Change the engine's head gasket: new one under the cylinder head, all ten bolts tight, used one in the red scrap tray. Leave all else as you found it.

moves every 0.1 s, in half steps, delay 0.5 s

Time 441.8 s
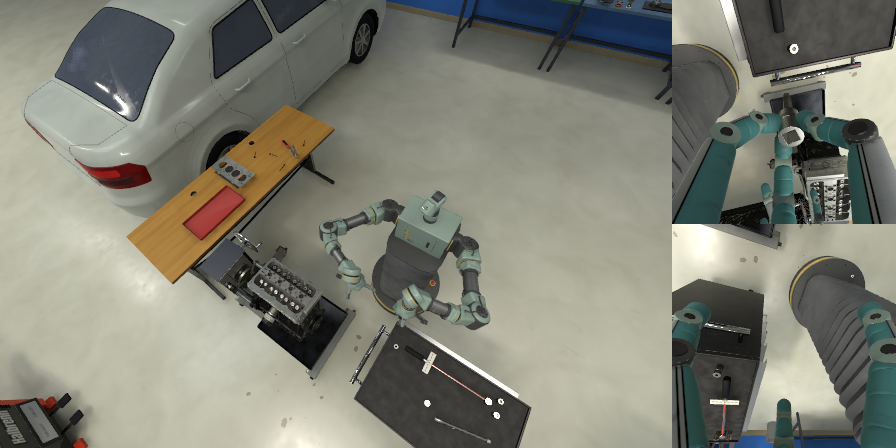C559 R493860366514599506575486565142t500418646i571541647m429541647e459815426 L541842323490599486476484404015t500522646i511496645m489493645e612808317

B513430500
B513428500
B513427500
B513427500
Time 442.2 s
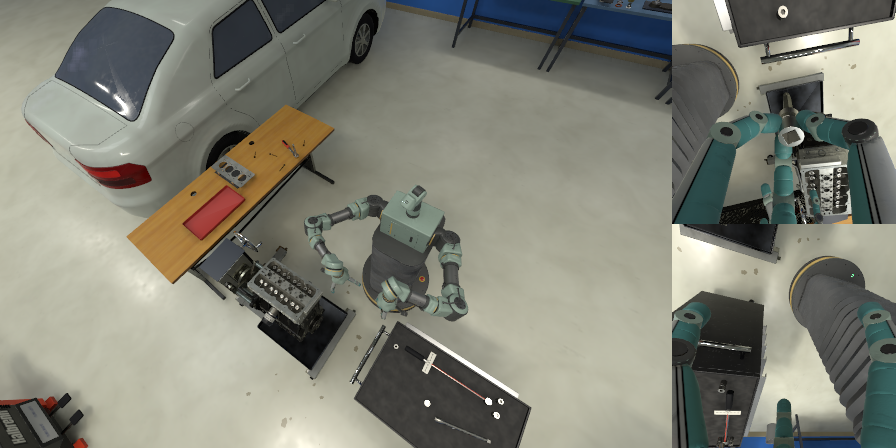C559 R470860377514599506575486565142t500418646i571541647m429541647e434815437 L517842334490599486476484404015t500522646i511496645m489493645e587808328

B513429500
B513432500
B512436501
B511440501
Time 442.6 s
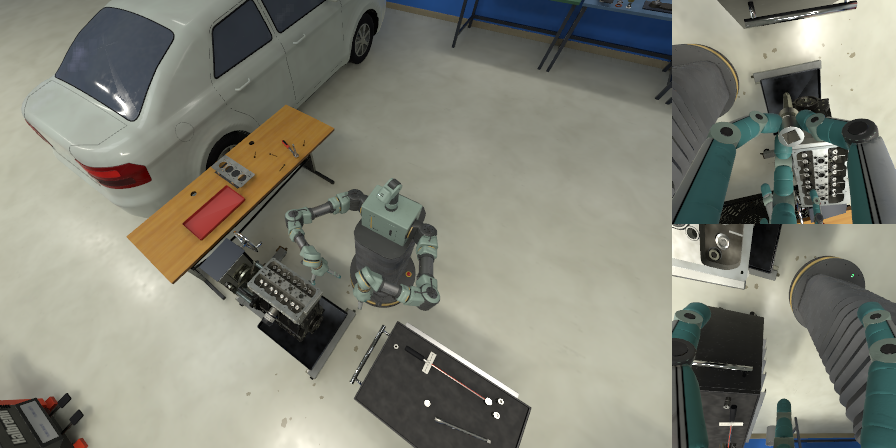C559 R443860389514599506575486565142t500418646i571541647m429541647e408815449 L491842346490599486476484404015t500522646i511496645m489493645e561808340

B510445500
B509451500
B508458500
B507466500
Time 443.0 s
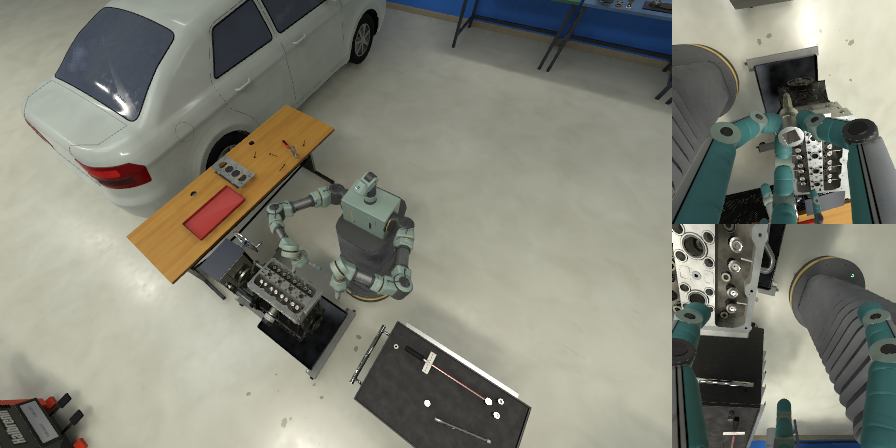C559 R420860399514599505575486565142t500418646i571541647m429541647e388815458 L468842356491599486476484404015t500522646i511496645m489493645e541808348

B505474500
B503482500
B501490500
hold
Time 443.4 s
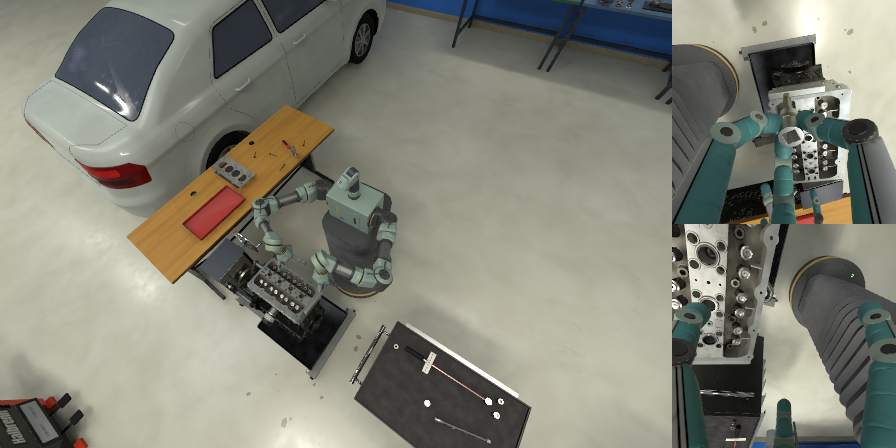C559 R401860408514599506574486565142t500418646i571541647m429541647e367815467 L448842365491599486476484404015t500522646i511496645m489493645e521808358

hold
hold
hold
hold
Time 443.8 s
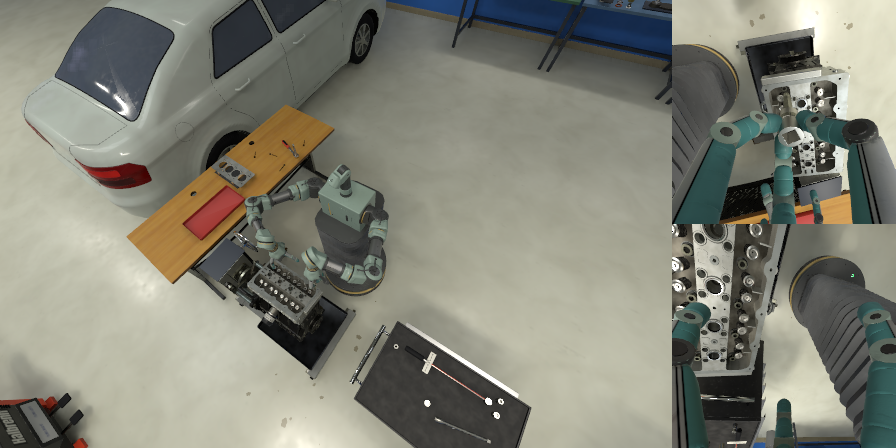C559 R392860411514599506574486565142t500418646i571541647m429541647e357815471 L439842368491599486476484404015t500522646i511496645m489493645e511808362

hold
hold
hold
R502502502 L502504502
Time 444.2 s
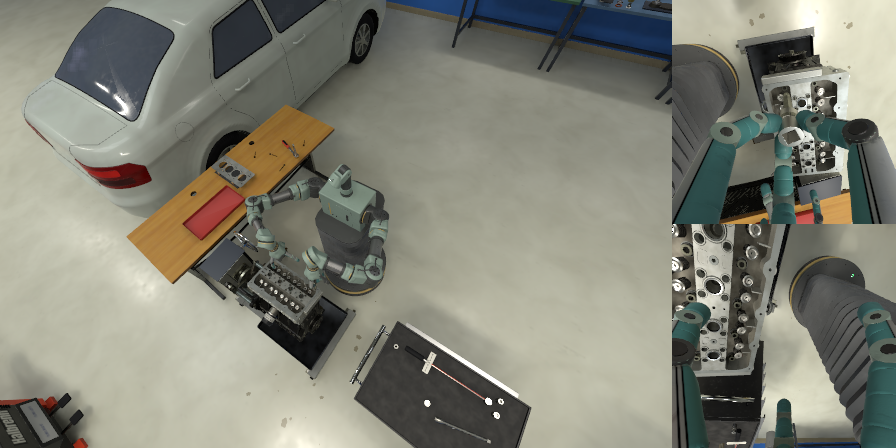C559 R392860411514599506574486565142t500418647i571541647m429541647e356815472 L440842368490599486476484404015t500522646i511496645m489493645e510808363

R499522506 L491542507498500504500
R493546513500502500500 L475584513497502506500
R488564517 L466618518495502509500
R486564520 L462626518493502511500e475624489
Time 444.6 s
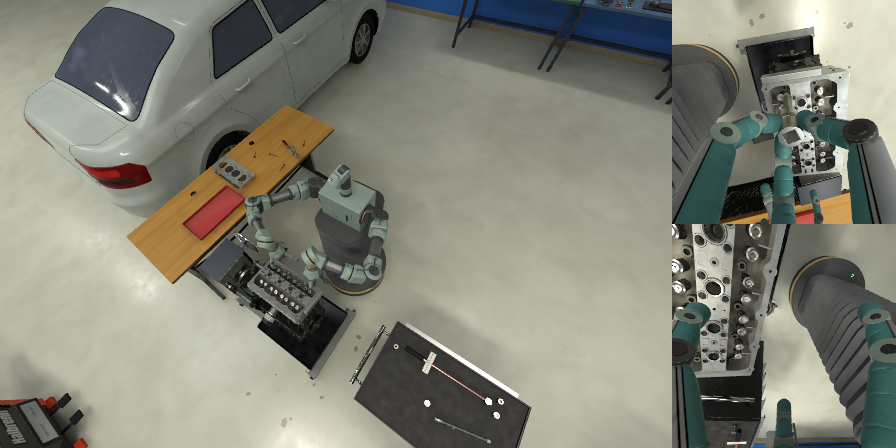C559 R392860412514599506574486565142t500418647i571541647m429541647e356815472 L439842369490599486476484404015t500522646i511496645m489493645e509808363

R492544515e491534511 L464628520493502513500e476634497
Re496522504 L468622517493502511500e474634505
L477596512497502508500e481608508
R504498502 L488564503e493574507
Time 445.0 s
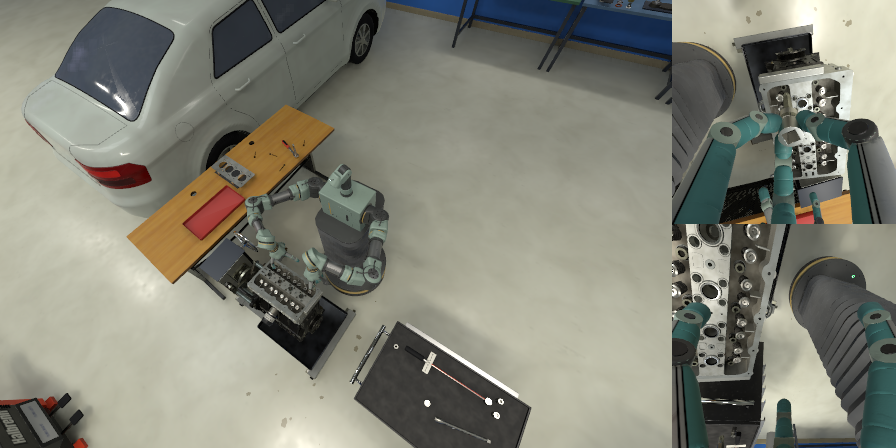C559 R391867413514599506575486565142t500418646i571541647m429541647e354820473 L436854370488598484476482405015t500522646i511496645m489493645e507817361

L496532498e498538504
hold
L502500502498500500500
hold
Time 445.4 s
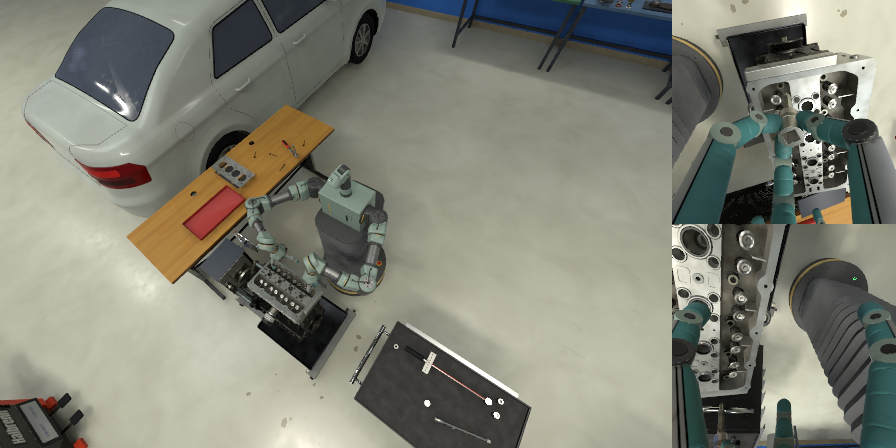C559 R389873415514599506575486565142t500418646i571541647m429541647e353824475 L430873372482597481476477406015t500522646i511496645m489493645e504834360

hold
L498508500503500492500
L496522496506498483500
L494530497
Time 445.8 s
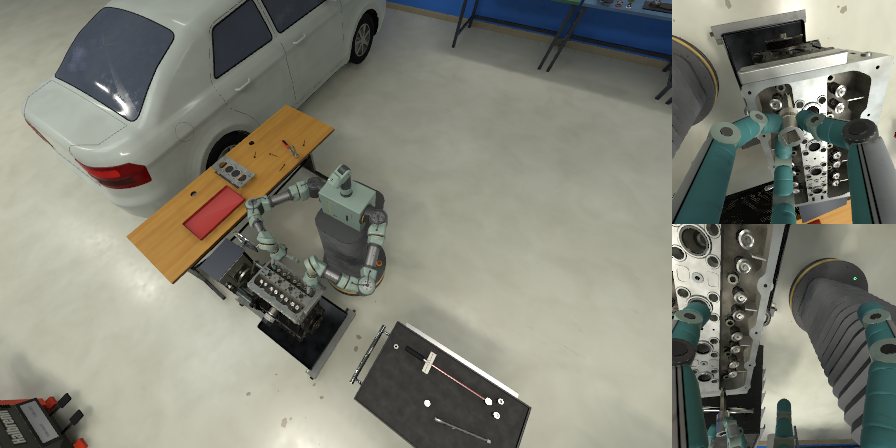C559 R389873415514599506575486565142t500418647i571541647m429541647e353825475 L428880372481596481476477406015t500522646i511496645m489493645e503843361

L496530496503498492500
L498522498
L502516498
L502508500
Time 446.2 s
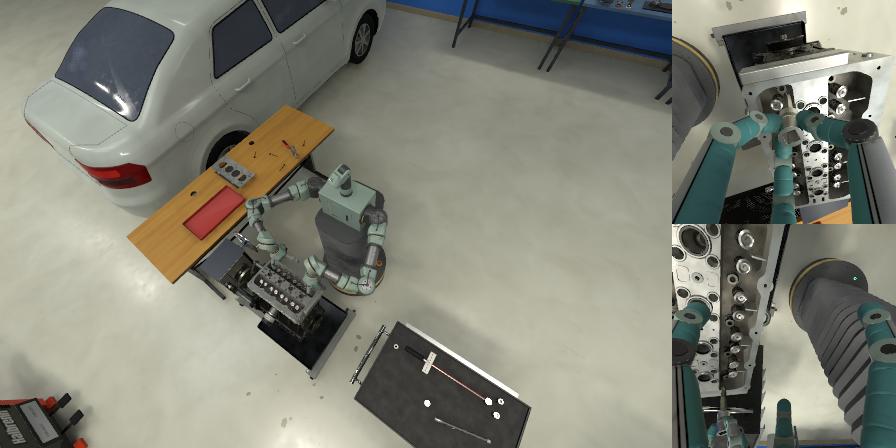C559 R390873415514599506575486565142t500418647i571541647m429541647e353825475 L428881372483597482476478406015t500522646i511496645m489493645e503843361

L502506500
L500504502500494502500
L500504502502490502500
L500502500502484502500
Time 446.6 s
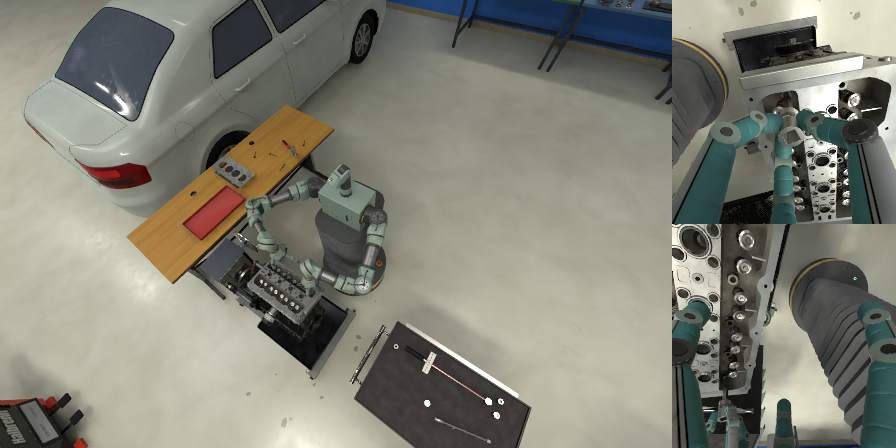C559 R389873415514599506575486565142t500418647i571541647m429541647e353825475 L427886371489598484475481405015t500522646i511496645m489493645e500845363

L500502500502484502500
L500502498502482502500
L502502500502482502500
L504502500502482502500
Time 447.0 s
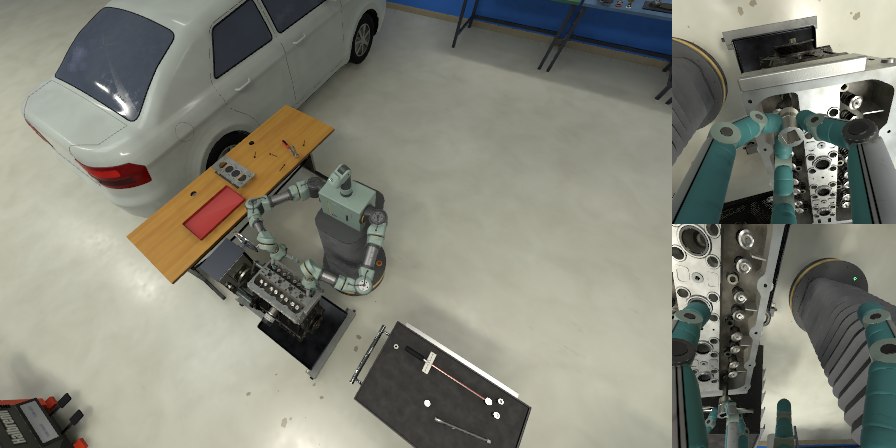C559 R389873415514599506575486565142t500418646i571541647m429541647e353825475 L427887371488598483477481405015t500522646i511496645m489493645e500846363

L506502501502482504500
L504502504502482504500
L502502504502482504500
L498502504502484502500
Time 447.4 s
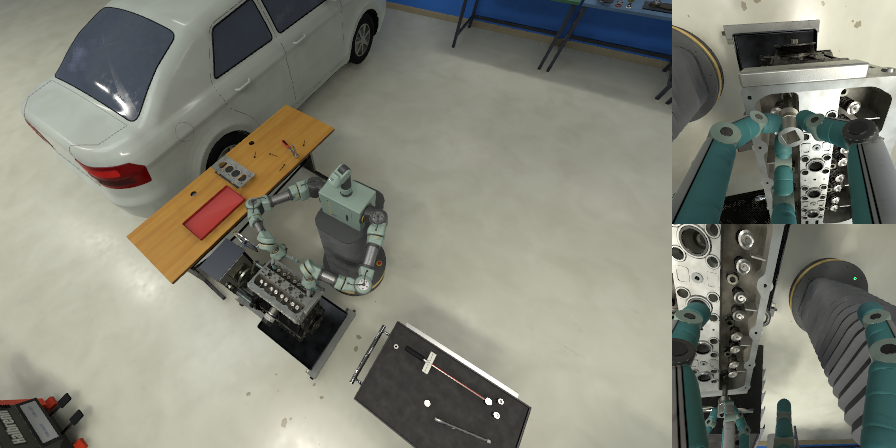C559 R389873415514599506575486565142t500418647i571541647m429541647e353825475 L427887371489598483487482403015t500522646i511496645m489493645e500845363

L498502502502484502500
L498500500502482502500e494508503
L500500498502482502500
L502496498502482504500
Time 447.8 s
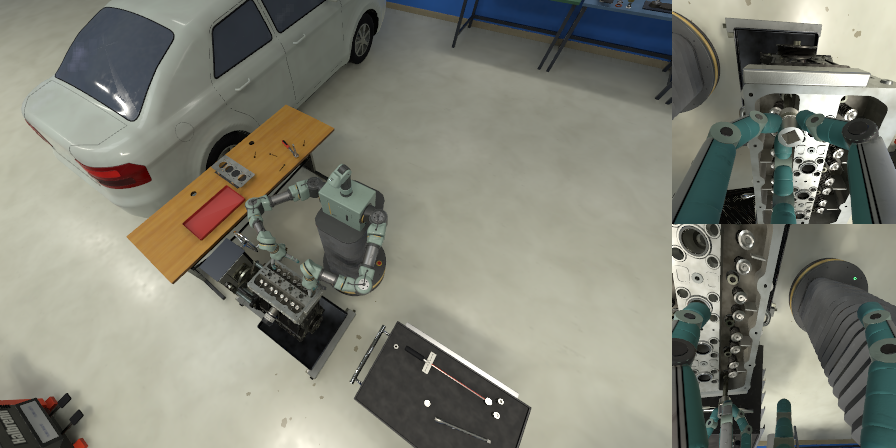C559 R389873415514599506575486565142t500418646i571541647m429541647e353825475 L427887371489598483497483401015t500522646i511496645m489493645e500844362

L504496498500482502500
L504498500500480504500
L502500502502476504500
L502502502503468506500
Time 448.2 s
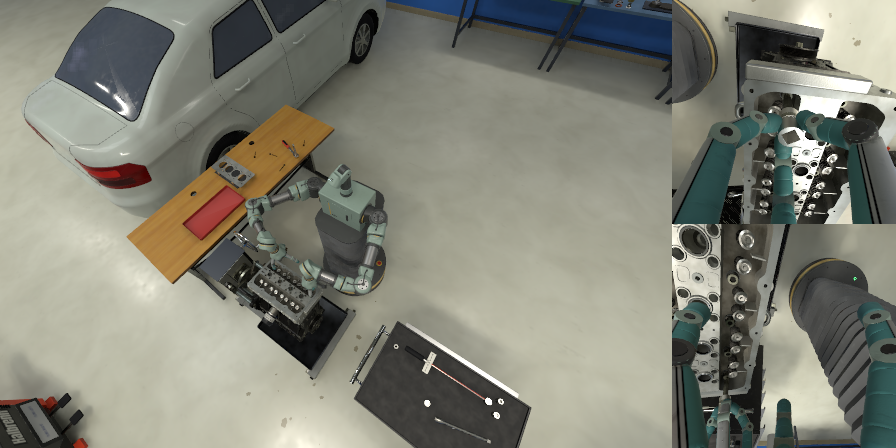C559 R389873415514599506575486565142t500418646i571541647m429541647e353825475 L426888371489598483508484402015t500522646i511496645m489493645e499844362

L500502502503466506500
L500502502502474504500
hold
L502498502
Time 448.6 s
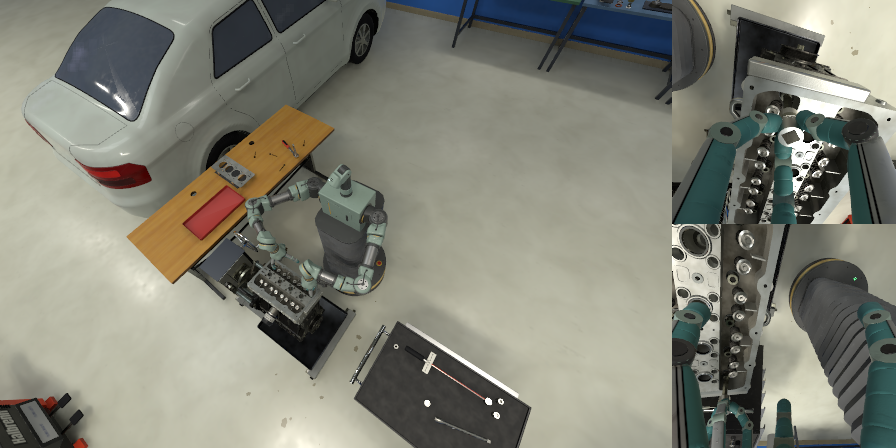C559 R389873415514599505575486565142t500418646i571541647m429541647e353825475 L426888371490598483519485403015t500521646i511496645m489493645e499843362

hold
hold
Lt500478489i489510493m514516489
Lt500501500i499500500m501500500
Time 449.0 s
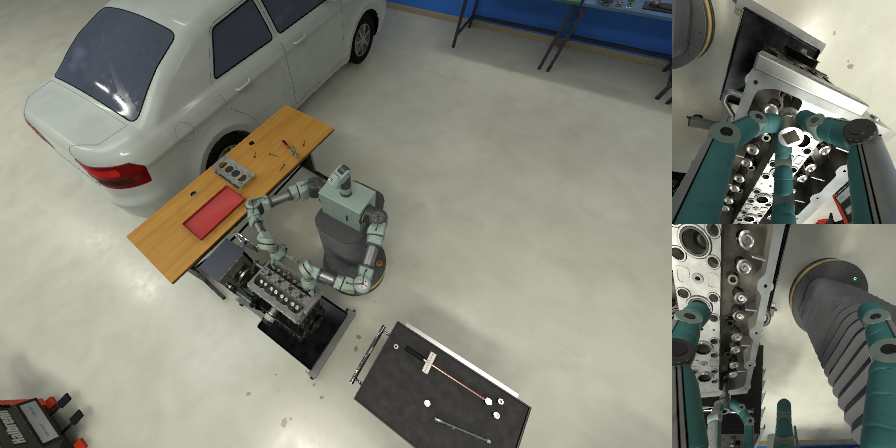C559 R389873415514599506575486565142t500418647i571541647m429541647e353825475 L426889371490598483536488407015t500522646i511496645m489493645e499842362

Lt500501500i501500500m499500500
Lt500502500i503499500m498499500
Lt500502499i503499499m497499499
Lt500507500i511494500m489495500
Lt500510500i513492501m485493501
Lt500506500i511492501m489495501
Lt500500501i506495501
Lt500497500
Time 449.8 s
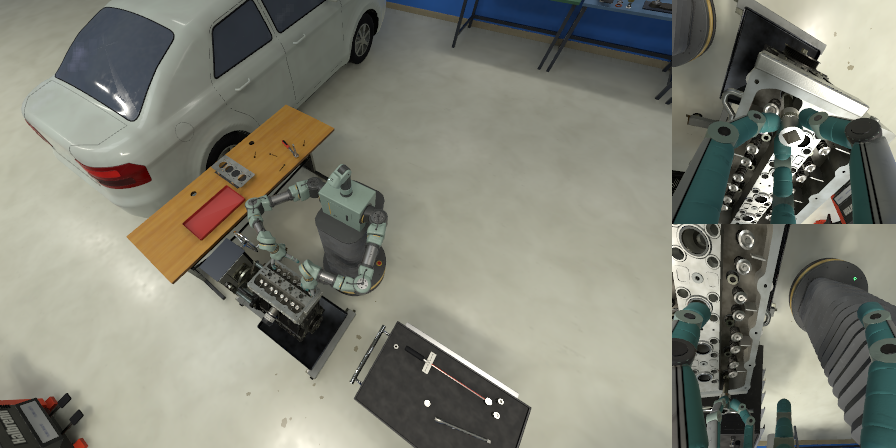C559 R389873415514599506575486565142t500418646i571541647m429541647e353825475 L426889371490598483536488408020t500525646i513494646m488491646e499842362

L504482504
L507456507
R521502492 L526442497498506500500
R554508474 L560450474498520496500
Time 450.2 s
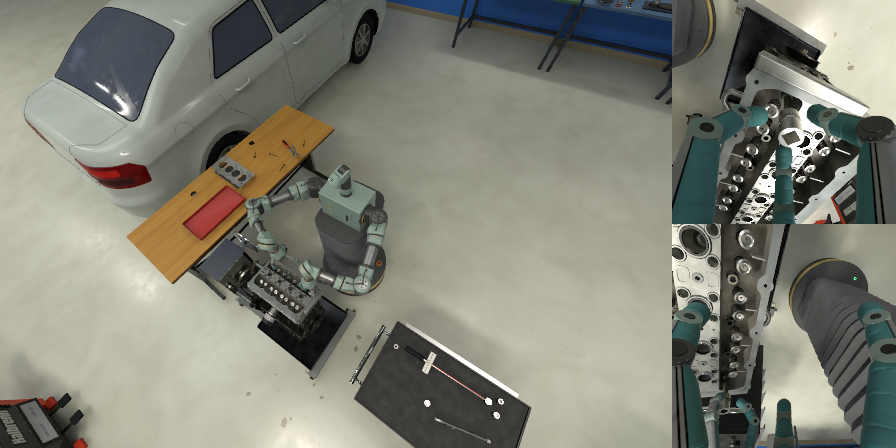C559 R389873415514599506575486565142t500418646i571541647m429541647e353825475 L426889371490598483536488408045t500533646i525487646m475485646e499842362

R584518457 L591470448497532494500e588504479
R601520445 L608484432497540494500e605524481
R607522443 L611488428497542494500e607530487
R605520445 L607484430495542494500
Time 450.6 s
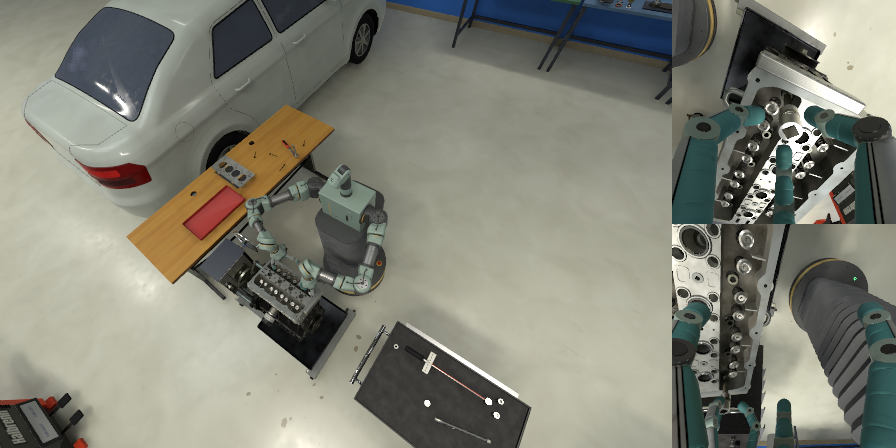C559 R389873415514599506575486565142t500418646i571541647m429541647e353825475 L427885372490598483536488408044t500531646i526485646m474485646e499840362

R603522449 L606486435495540492500
R599524449 L606488435495540492500
R599522447 L606486435495540492500
R599522447 L608486432495542494500e590524513
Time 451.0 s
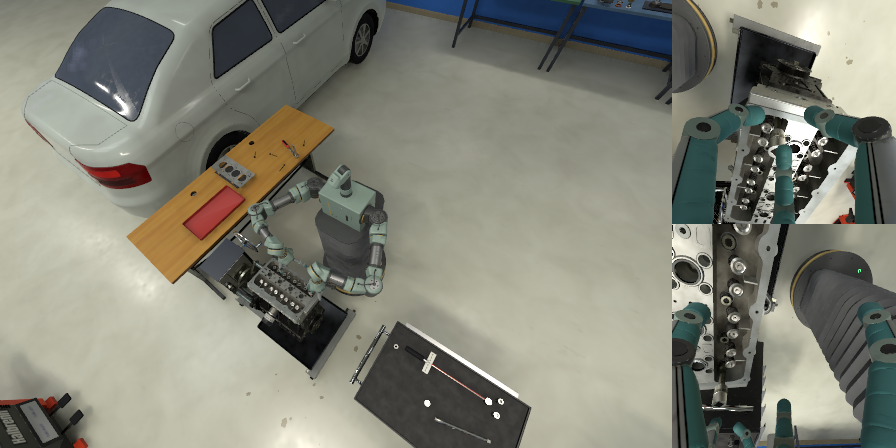C559 R403876407514599506575485565142t500418647i571541647m429541647e358826466 L441881363489598484518486403044t500531646i526485646m474485646e512838359

R590522452 L587488445495534494500
R566520461 L553492468
R535516470
R505506473
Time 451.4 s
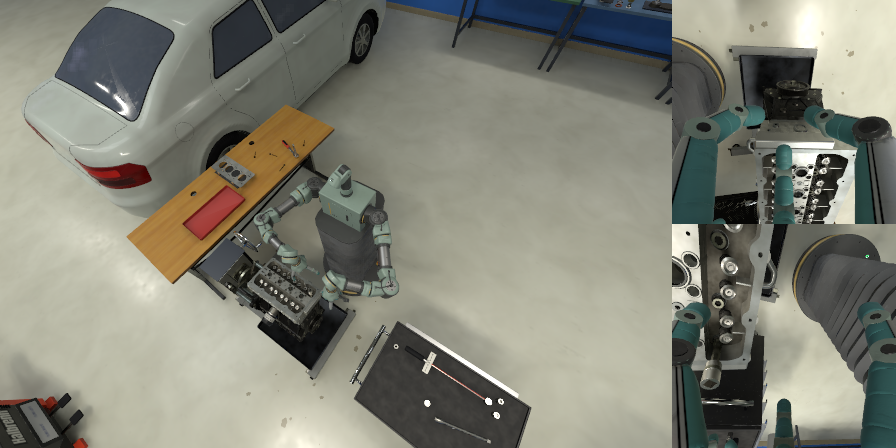C559 R420880397514599506575486564142t500418646i571541647m429541647e368827451 L459878351489598484494483402044t500531646i526485646m474485646e531841358

R503498476
R525494473
R551496473
R559496470
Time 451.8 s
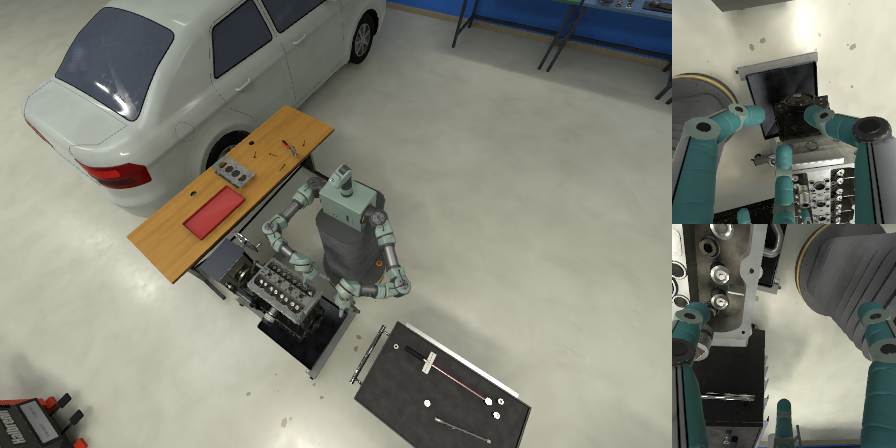C559 R436885388514599506575486564142t500418647i571541647m429541647e381831438 L473877342488598484475482405044t500531646i526485646m474485646e545843360

R564496475 L502496502
R569498487t500509505
R547500505t500513506
R498498520t500510504
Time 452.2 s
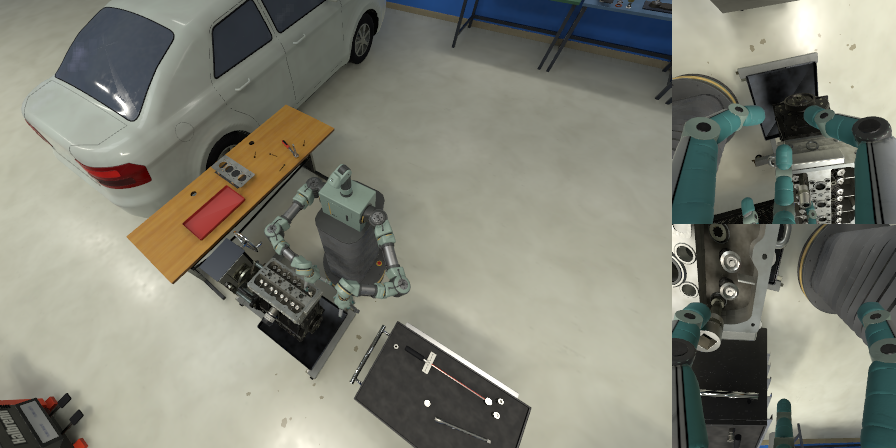C559 R438885383514599506576486564142t500416645i571541647m429541647e386831434 L473877342489598484476481405044t500531646i526485646m474485646e545843360

R455496531t500502500
R437496535t500498499
R437498531
R430498519t500488496
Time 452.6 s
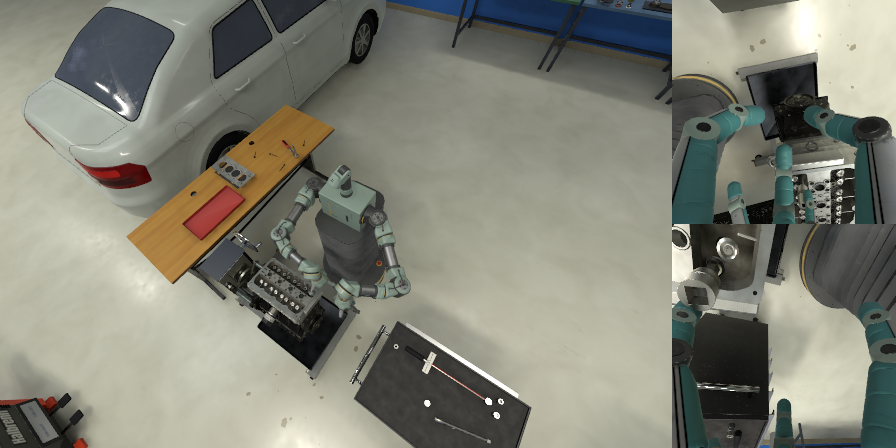C559 R448885379514599506575486564142t500416646i571541647m429541647e393830430 L473877341489598484476482405044t500531646i526485646m474485646e545843360

R448498501t500482494
R492498483t500480493
R541498474t500493498
R561496471t500502501
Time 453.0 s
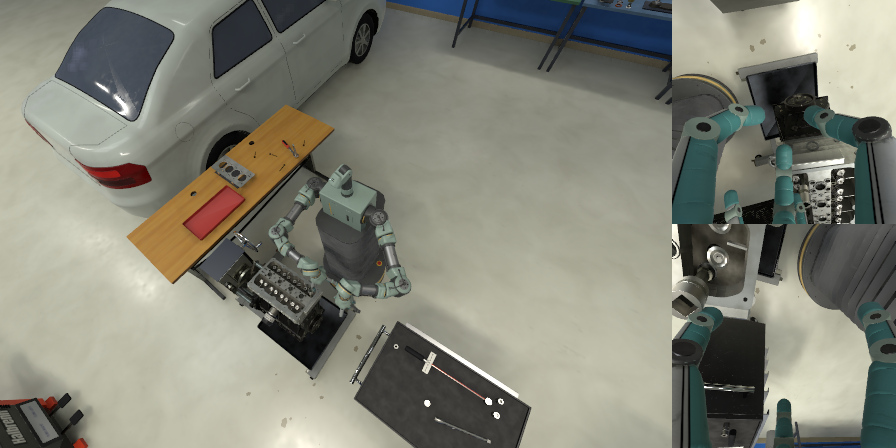C559 R443885385515599506574485566139t500432651i571541647m429541647e387831434 L473877342489598484476481405044t500531646i526485646m474485646e545843360

R562496477t500505502
R563498489t500509503
R537500504t500508503
R492498517t500502501
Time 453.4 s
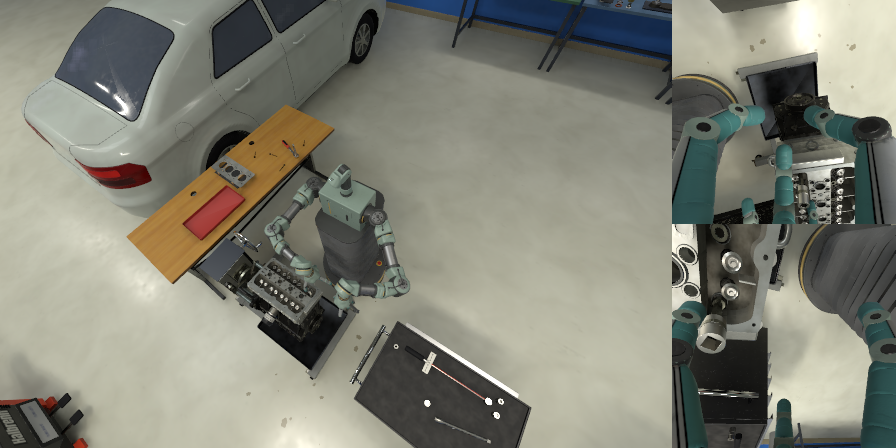C559 R437885384514599506575485564142t500414645i571541647m429541647e384831436 L472877342489598484475482405044t500531646i526485646m474485646e544843360

R455498527
R441498534t500499500
R441496532
R430496523t500493498
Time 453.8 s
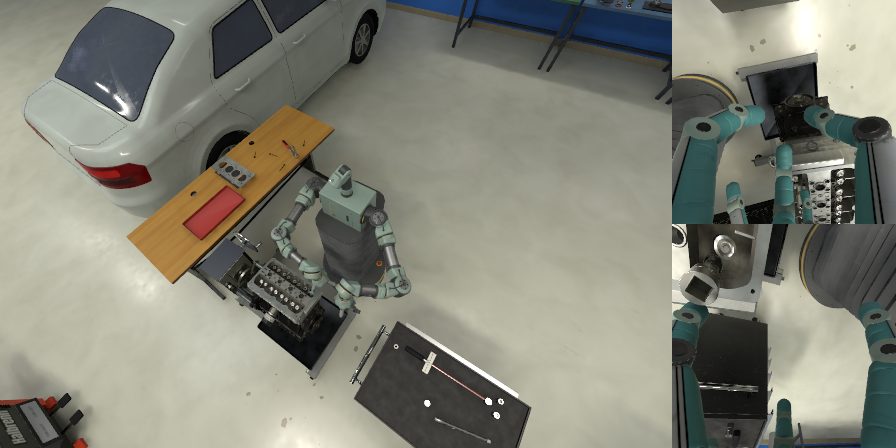C559 R448885379514599506575486565142t500418646i571541647m429541647e393830430 L473877342489598484476481405044t500531646i526485646m474485646e545843360

R446494506t500487495
R492496485t500485494
R539498474500502500500t500496498
R563498469t500501501
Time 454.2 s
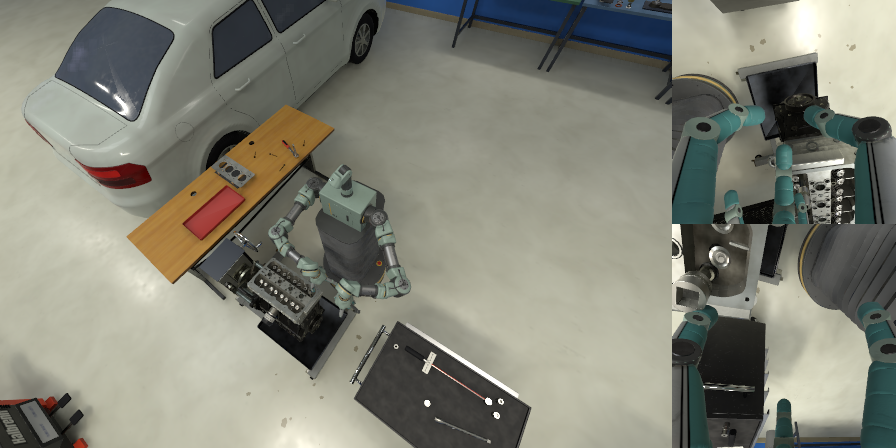C559 R444885383515599506574485566142t500427650i571541647m429541647e389830432 L473877342489598484476482405044t500531646i526485646m474485646e545843360

R564498475t500504502
R567500489t500509504
R543500506t500512505
R496498521t500507503
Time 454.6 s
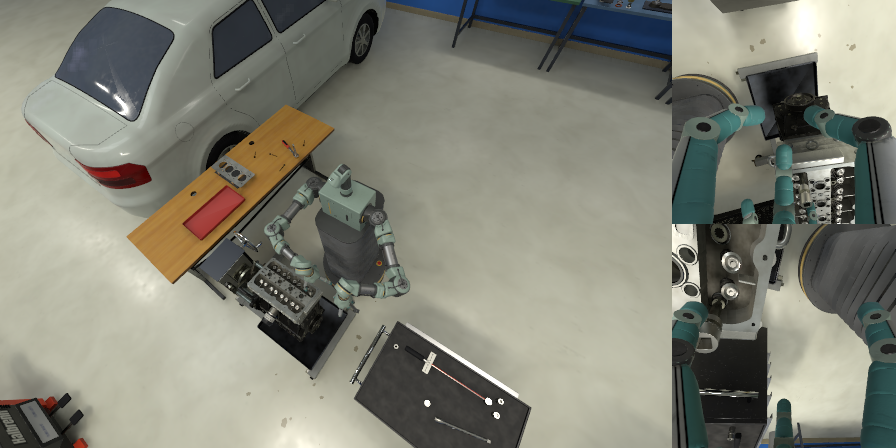C559 R438885383514599506575485564142t500414645i571541647m429541647e386830435 L472877342489598484475482405044t500531646i526485646m474485646e544843360

R455496529t500501500e460512522
R439496535t500498499
R437498531
R430496519t500488496
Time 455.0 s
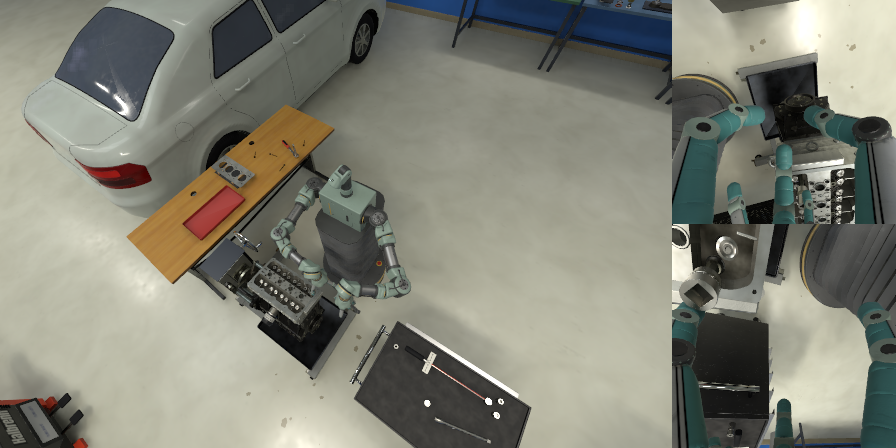C559 R448885379514599505575486564142t500417646i571541647m429541647e393830430 L473877341489598484476482405044t500531646i526485646m474485646e545843360

R436496507t500482494
R457496496t500480493
Rt500493497
Rt500502501
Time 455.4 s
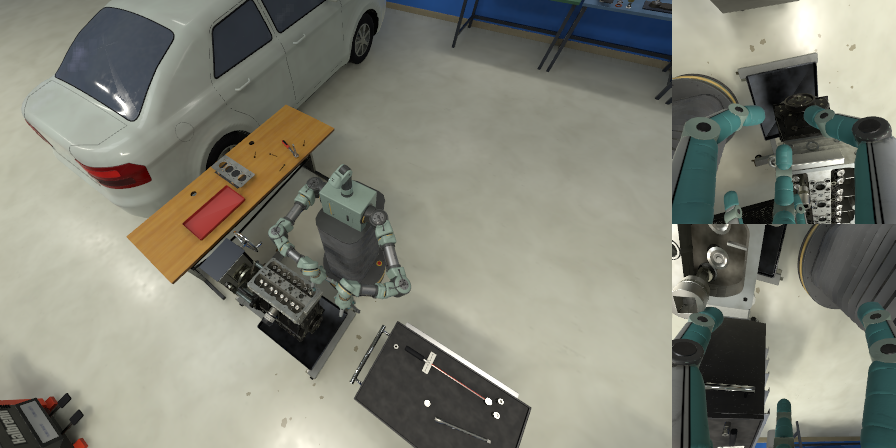C559 R444884384515599505574485565140t500430650i571541647m429541647e389831433 L473877342489598484476481405044t500531646i526485646m474485646e545843360

R505496506t500505502
hold
hold
hold
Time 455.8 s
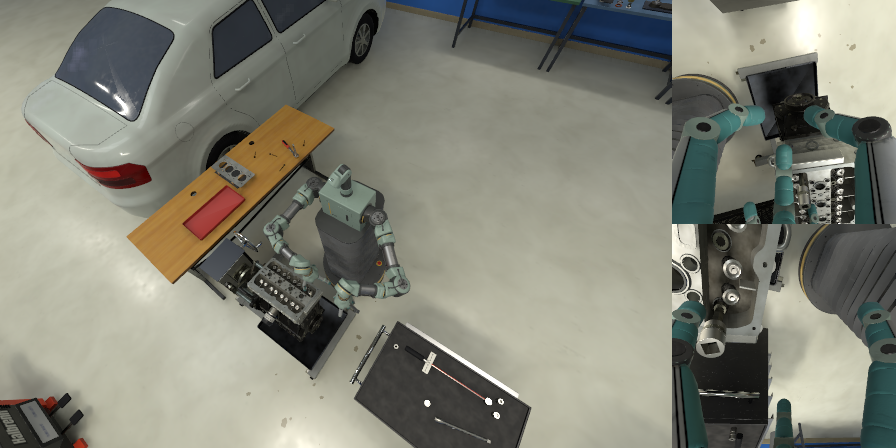C559 R434884385514599505575486564142t500414645i571541647m429541647e382831437 L472877342489598484475482405044t500531646i526485646m474485646e544843360

R496498502 L494498505
R496498504 L494496505
L495496507
hold
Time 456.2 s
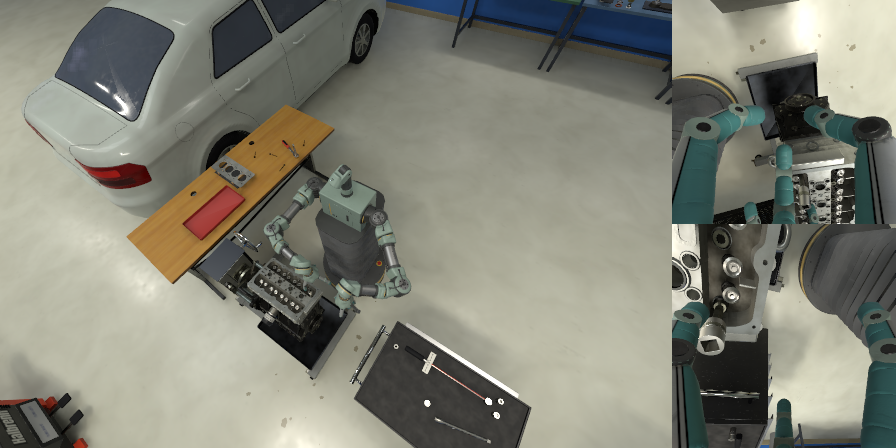C559 R435884385514599505575486564142t500418646i571541647m429541647e382831437 L473877342489598484476481405044t500531646i526485646m474485646e545843360

hold
hold
R521500494
R545502483
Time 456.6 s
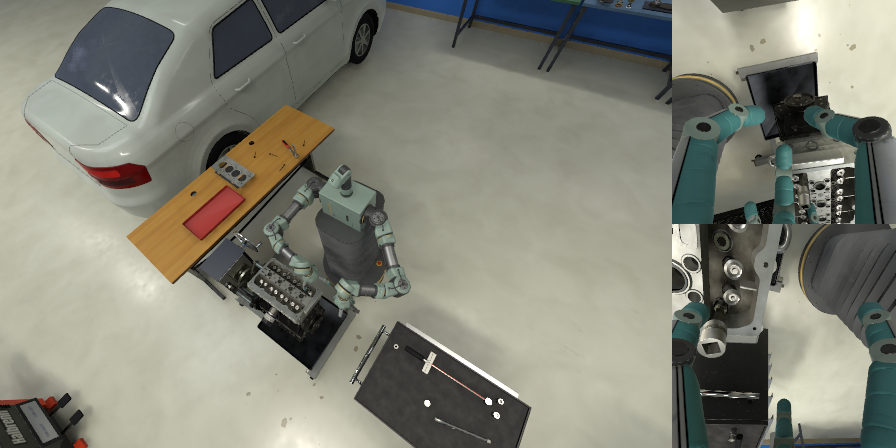C559 R434884385514599505575486564142t500418646i571541647m429541647e382831437 L472877342489598484476481405044t500531646i526485646m474485646e544843360

R560502474
R559500472
R564498479
R564500493t500511505
R528500513t500514506 L502496504
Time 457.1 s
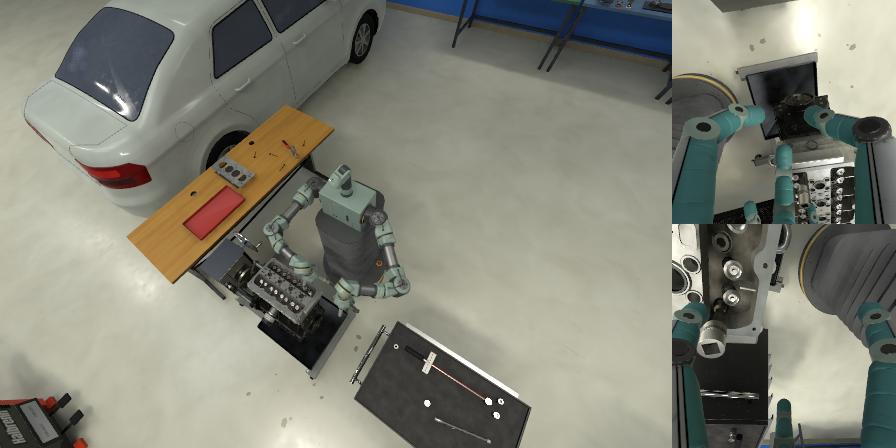C559 R435884385514599505575486564142t500418646i571541647m429541647e384831436 L472877342489598484476481405044t500531646i526485646m474485646e544843360

R479498526
R443496534t500501500
R437496535t500497499
R434496525t500492498
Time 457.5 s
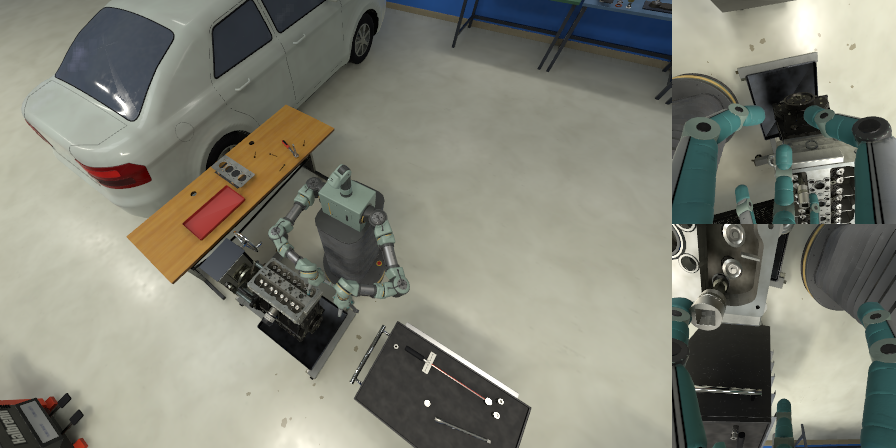C559 R445885379514599505576486564142t500410643i571541647m429541647e393831430 L472877342489598484476482405044t500531646i526485646m474485646e544843360

R435496511t500486496
R473496493t500485495
R524496481t500497498
R558496474t500502500
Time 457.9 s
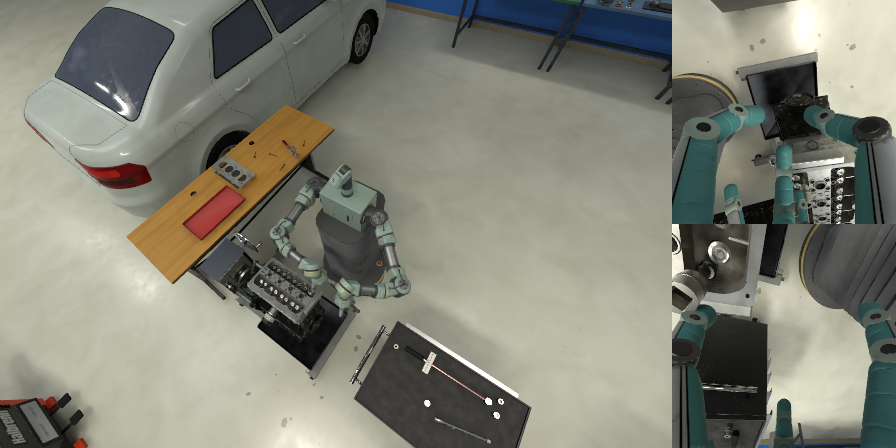C559 R445885382514599505575486565142t500425649i571541647m429541647e389831432 L473877342489598484476481405044t500531646i526485646m474485646e544843360

R562496473
R560498482
R558500494t500508504
R519500512t500509504
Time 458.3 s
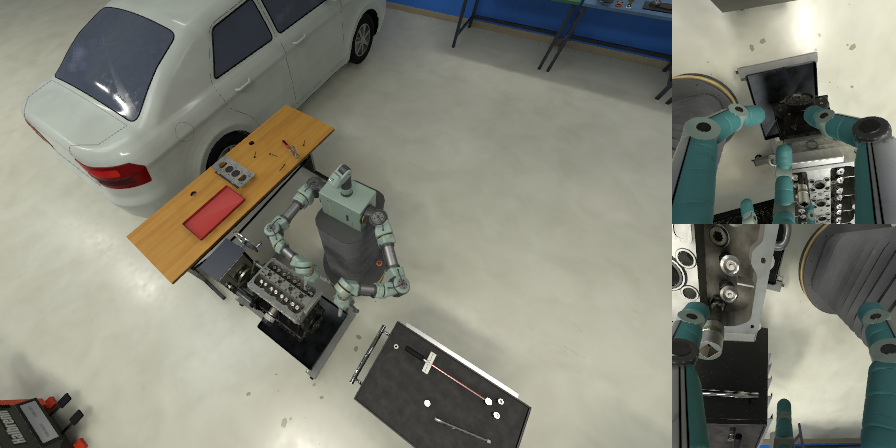C559 R435885385514599505575486564142t500416646i571541647m429541647e383831437 L472877342489598484476481405044t500531646i526485646m474485646e544843360

R474498523t500503501
R443496532t500499500
R439496535t500498499
R432496527t500495498
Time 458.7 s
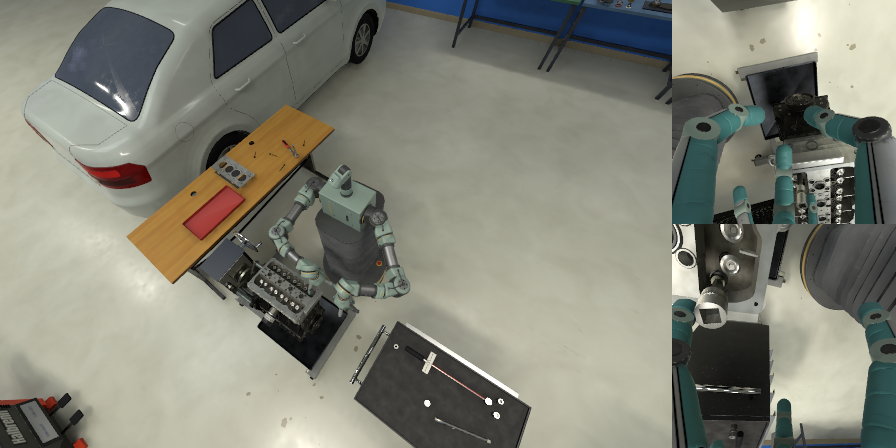C559 R444885380514599505576486564142t500412644i571541647m429541647e391830431 L472877342489598484476481405044t500531646i526485646m474485646e544843360

R429496515t500488496
R446496502t500485495
Rt500494498
Rt500501500
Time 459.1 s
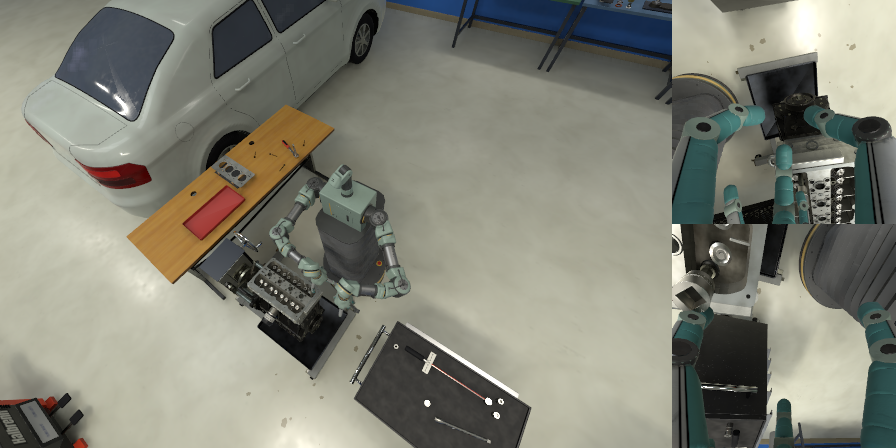C559 R444885383515599505574486566142t500426649i571541647m429541647e387830434 L472877342489598484476481405044t500531646i526485646m474485646e544843360

hold
hold
hold
hold
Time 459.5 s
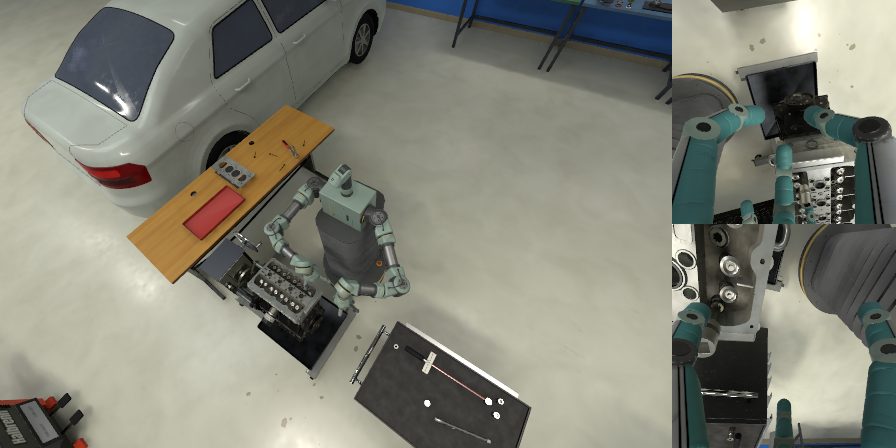C559 R434884386514599505575486564142t500417646i571541647m429541647e382830438 L472877342489598484476481405044t500531646i526485646m474485646e544843360

R519500494
R543500485
R560500476
R560498474
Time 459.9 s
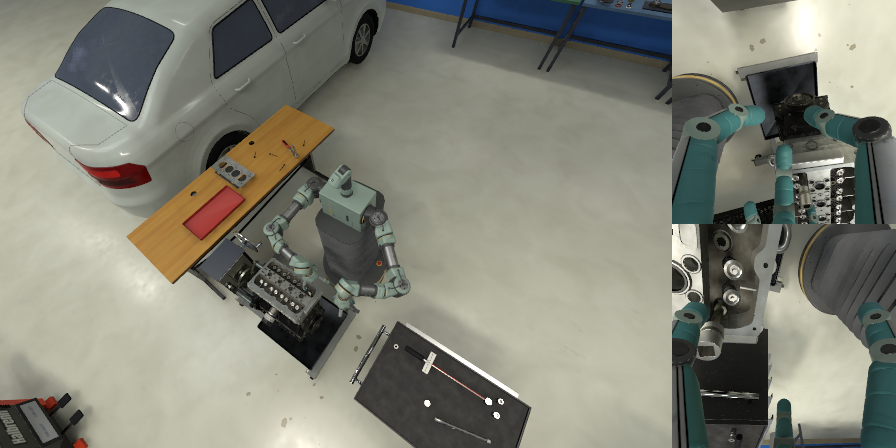C559 R434884385514599505575486564142t500418646i571541647m429541647e382830437 L472877342489598484476481405044t500531646i526485646m474485646e544843360

R564498479
R562500494t500510504
R528500513t500513506
R479498526t500510504
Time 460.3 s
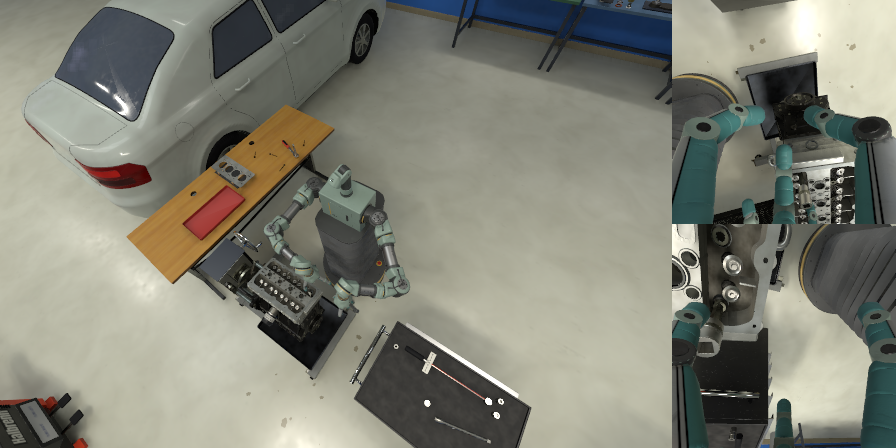C559 R438885384514599505575486564142t500417646i571541647m429541647e386830434 L472877342489598484476481405044t500531646i526485646m474485646e544843360

R443496534t500501501
R437496535t500497499
R430498525t500490497
R433496509t500484494
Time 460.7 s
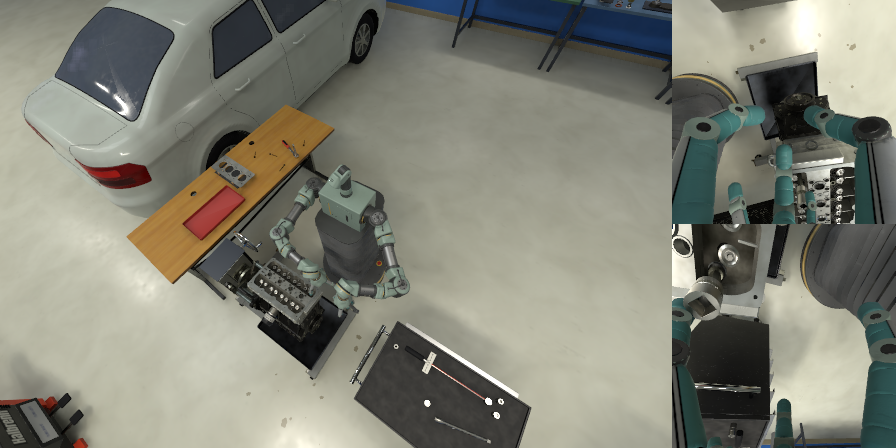C559 R448885380514599505575486564142t500416646i571541647m429541647e393830430 L472877342489598484476482405044t500531646i526485646m474485646e544843360

R471496491t500481493
R522498480t500492497
R556498474t500501500
R562498473t500504502
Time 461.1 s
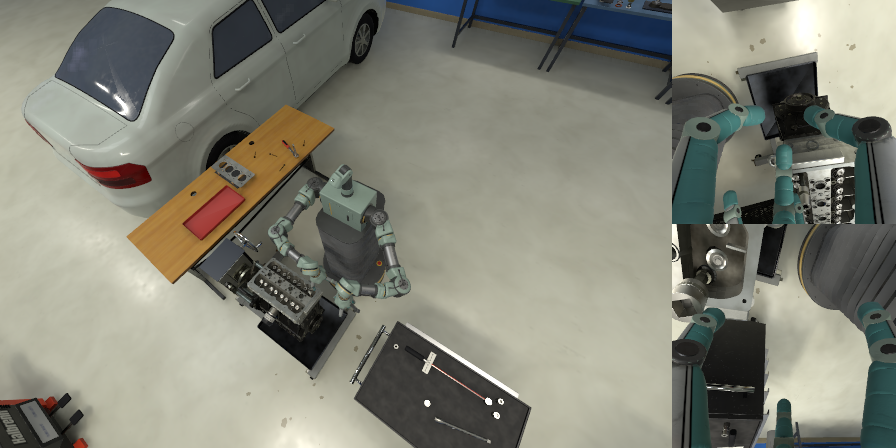C559 R442884385514599505574486565139t500432651i571541647m429541647e385830435 L473876342489598484476481405044t500531646i526485646m474485646e544843360

R561498484t500506503
R558500496t500510505
R519500512t500511505e506514497
R474498523t500503501
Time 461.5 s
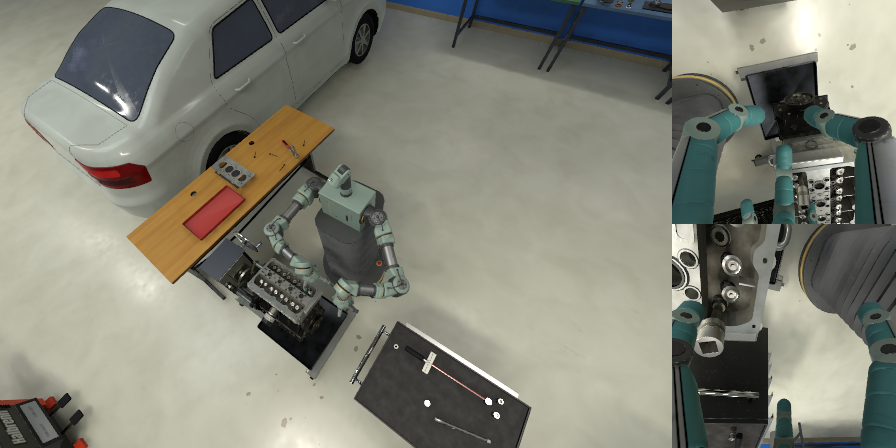C559 R436885384515599505575485564142t500414645i571541647m429541647e384830436 L471877342489598484476482405044t500531646i526485646m474485646e544843360

R445496532t500499499
R439496535
R434496527
R435496513t500489496
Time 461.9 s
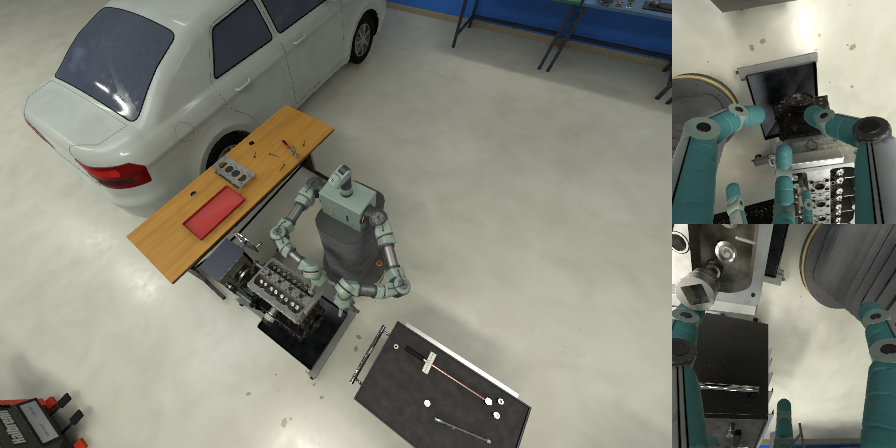C559 R448885380514599505575486564142t500418647i571541647m429541647e393830430 L472877342489598484476481405044t500531646i526485646m474485646e544843360

R473496495t500488496
R524498483t500497499
R556496474t500501500
R563496471
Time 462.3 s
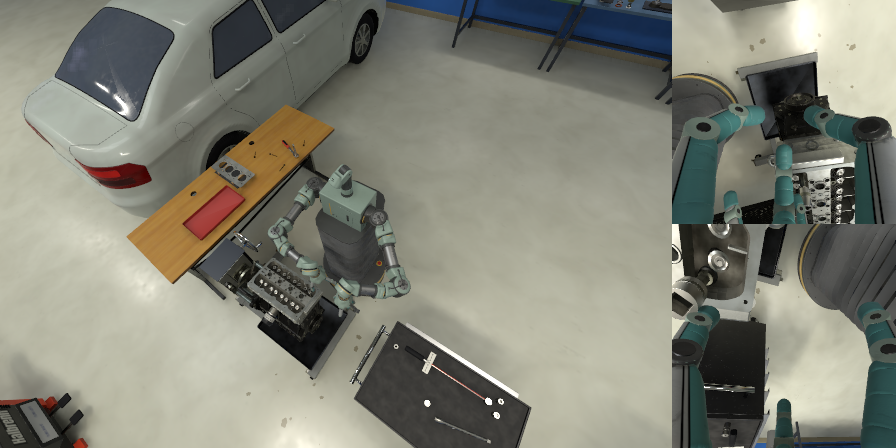C559 R443884384515599505574485566142t500427650i571541647m429541647e387831434 L472877342489598484476481405044t500531646i526485646m474485646e544843360

R562496479
R560500494t500509504
R521500512t500511505
R474498525
